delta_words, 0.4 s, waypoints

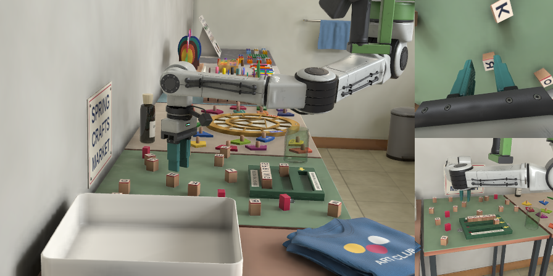R -58 451 1560, 1 100 0, -51 1 -86, 35. Base. Camera 508, 1 24 97, 100 -3 0

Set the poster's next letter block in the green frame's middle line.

R left 12 down 3 near 4 ccw 2 B500500500
